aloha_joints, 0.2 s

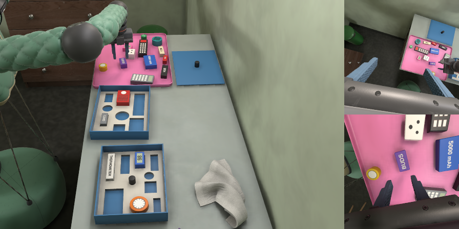R joints 112 27 -109 114 -76 74 -12, 649 17 80, -1 0 -100, 100 7 -1, 44. L joints 137 68 -91 117 105 -103 50, 584 387 478, 43 0 -90, 0 -100 0, 110. Torso joints 546. Base. Camera 659 -1447 966, 12 75 -65, 99 -14 2
[2.394, 1.194, -1.596, 2.041, 1.837, -1.793, 0.873, 1.00, 1.955, 0.475, -1.909, 1.995, -1.318, 1.298, -0.216, 0.40, 0.546, 0.000, 0.000, 0.000]

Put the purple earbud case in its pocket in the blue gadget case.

[2.395, 1.193, -1.596, 2.042, 1.837, -1.793, 0.875, 1.00, 1.930, 0.421, -1.899, 1.955, -1.332, 1.287, -0.215, 0.40, 0.546, 0.000, 0.000, 0.000]
